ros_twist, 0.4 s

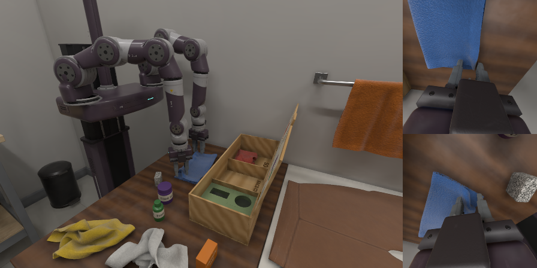R 379 -18 29, 0 1 -100, -70 -71 -1, 34. L 346 191 31, 1 0 -100, -100 1 -1, 34. Base. Camera 813 -585 532, -46 79 -41, 87 50 -1

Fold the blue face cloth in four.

right_twist: {linear: {x: -0.001, y: -0.001, z: 0.034}, angular: {x: 0.00, y: 0.00, z: 0.00}}
right_gripper: {position: 0.034}
left_twist: {linear: {x: 0.001, y: -0.003, z: 0.032}, angular: {x: 0.00, y: 0.00, z: 0.01}}
left_gripper: {position: 0.038}
cmd_vel: {linear: {x: 0.000, y: 0.000}, angular: {z: 0.000}}
